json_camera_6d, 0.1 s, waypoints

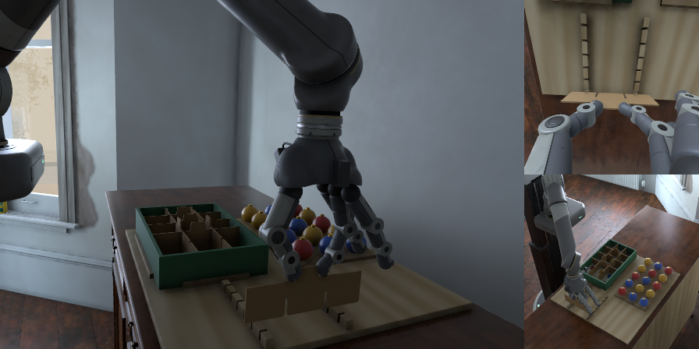R 67 123 537, -4 99 17, 91 -3 41, 25, tips 0 -26 175, 30 110 169, 0 22 178, -30 108 169. Base. Camera 1277, 5 -98 -17
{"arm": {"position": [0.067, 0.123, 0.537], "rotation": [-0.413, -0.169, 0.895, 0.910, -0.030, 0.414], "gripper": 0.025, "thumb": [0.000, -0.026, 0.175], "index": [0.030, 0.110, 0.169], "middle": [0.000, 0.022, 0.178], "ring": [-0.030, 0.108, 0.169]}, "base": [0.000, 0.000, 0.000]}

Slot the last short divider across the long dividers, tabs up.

{"arm": {"position": [0.067, 0.088, 0.531], "rotation": [-0.412, -0.160, 0.897, 0.911, -0.032, 0.412], "gripper": 0.011, "thumb": [0.000, -0.018, 0.173], "index": [0.030, 0.103, 0.173], "middle": [0.000, 0.009, 0.174], "ring": [-0.030, 0.100, 0.174]}, "base": [0.000, 0.000, 0.001]}
